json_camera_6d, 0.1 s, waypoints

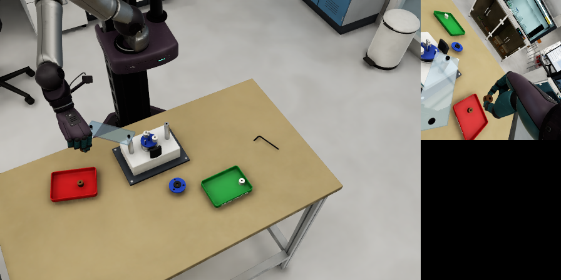R -395 19 1285, -15 66 74, 69 61 -40, 6, tips 16 32 124, 15 60 125, 7 45 63, -10 43 56, -22 42 51. Base. Camera 1255, 5 -60 -80
{"arm": {"position": [-0.395, 0.019, 1.285], "rotation": [0.711, -0.444, 0.545, 0.686, 0.607, -0.402], "gripper": 0.006, "thumb": [0.016, 0.032, 0.124], "index": [0.015, 0.060, 0.125], "middle": [0.007, 0.045, 0.063], "ring": [-0.010, 0.043, 0.056], "little": [-0.022, 0.042, 0.051]}, "base": [0.000, 0.000, 0.000]}

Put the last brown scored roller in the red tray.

{"arm": {"position": [-0.459, 0.056, 1.285], "rotation": [0.711, -0.443, 0.546, 0.686, 0.608, -0.401], "gripper": 0.000, "thumb": [0.017, 0.045, 0.119], "index": [0.018, 0.047, 0.121], "middle": [0.007, 0.045, 0.063], "ring": [-0.010, 0.043, 0.056], "little": [-0.021, 0.041, 0.051]}, "base": [0.000, 0.000, 0.001]}
